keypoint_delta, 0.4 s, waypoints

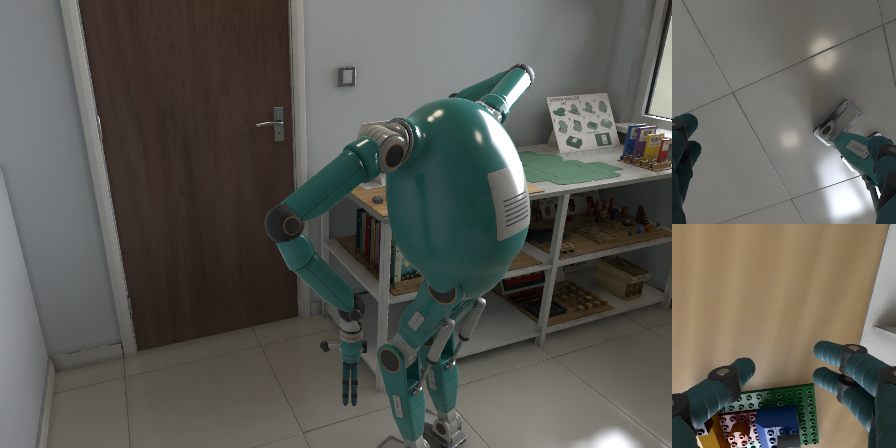R 478 583 2142, 1 100 3, -61 -1 80, 45, tips 0 -31 145, 12 31 146, -12 30 146. L 40 959 1198, 0 100 1, 7 -1 100, 126, tips 0 75 145, 12 -74 147, -12 -74 147. Base. Camera 1480, 0 38 93, 100 0 0

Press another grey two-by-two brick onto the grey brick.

R372501403497500490501501504t500500500i500500500m500500500 L500500500
